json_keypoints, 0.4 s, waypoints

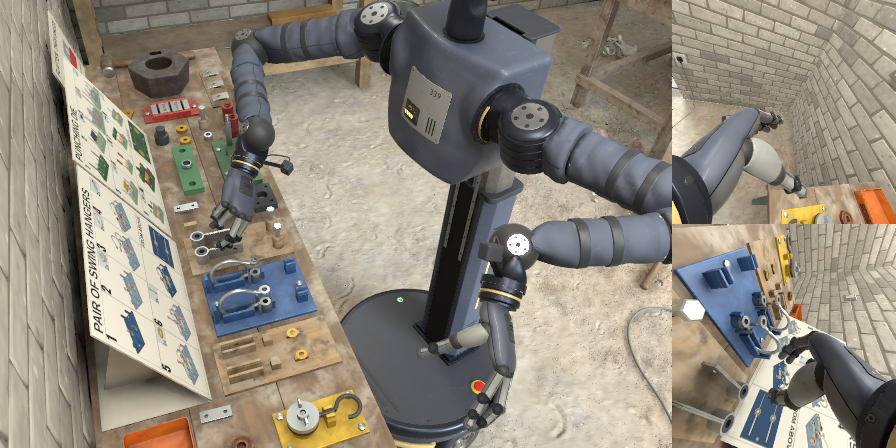R 544 -106 102, 67 -13 -73, 21 98 2, 49, tips 15 15 125, 24 78 126, 6 79 126, -10 40 66, -21 39 60. L 448 483 247, 78 -13 -61, -4 -99 15, 96, tips 15 12 123, 21 -106 124, 4 -106 125, -13 -107 122, -28 -104 102. Base. Camera 864 797 1025, -41 -60 -69, -84 54 3
{"right": {"points": [463.5, -90.2, 189.6, 536.6, -139.4, 101.2, 551.0, -72.3, 102.4], "thumb": [15.2, 15.1, 124.6], "index": [23.6, 78.2, 125.8], "middle": [5.9, 79.5, 125.7], "ring": [-9.5, 40.5, 65.5], "little": [-20.9, 38.7, 59.8]}, "left": {"points": [353.6, 498.8, 319.9, 445.1, 425.9, 256.0, 450.2, 540.4, 238.0], "thumb": [15.0, 12.0, 123.1], "index": [21.1, -105.7, 124.2], "middle": [4.0, -106.2, 125.3], "ring": [-12.6, -106.9, 121.5], "little": [-28.2, -104.4, 102.2]}, "base": [0.0, 0.0, 0.000]}

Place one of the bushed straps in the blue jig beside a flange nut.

{"right": {"points": [462.9, -107.4, 173.9, 537.1, -144.0, 84.6, 546.0, -104.2, 85.0], "thumb": [15.2, 29.9, 124.6], "index": [23.7, 63.7, 125.8], "middle": [5.9, 65.5, 125.8], "ring": [-9.5, 40.5, 64.9], "little": [-20.7, 38.6, 59.8]}, "left": {"points": [353.6, 498.6, 320.0, 445.1, 425.7, 256.1, 450.2, 540.2, 238.2]}, "base": [0.2, 0.0, 0.000]}
